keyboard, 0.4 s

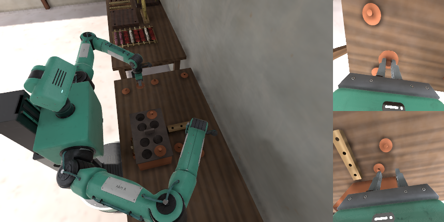R 140 886 376, -1 100 0, 23 0 -97, 40. L -197 942 893, 0 100 1, 23 0 -97, 15. Base. Camera 1788, 0 83 56, 100 0 0

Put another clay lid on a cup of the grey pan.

R> d54 f62 w11 L> d10 r40 s86 x9
